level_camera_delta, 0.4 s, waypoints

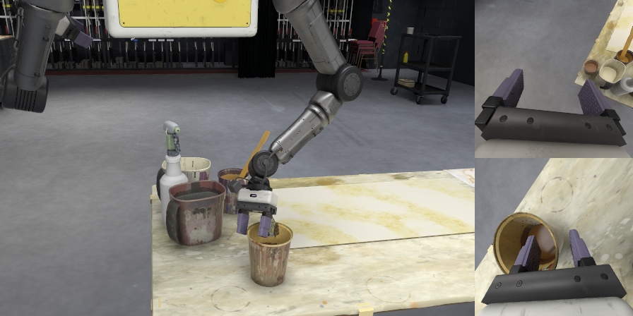R 48 544 914, -15 81 -56, -87 16 47, 50. L -502 100 1378, 59 50 63, 52 36 -77, 94. Base. Camera 665, 1 35 94, 100 -2 0

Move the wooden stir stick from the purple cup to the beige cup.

R510441559508504495500 L500500500 B500500500
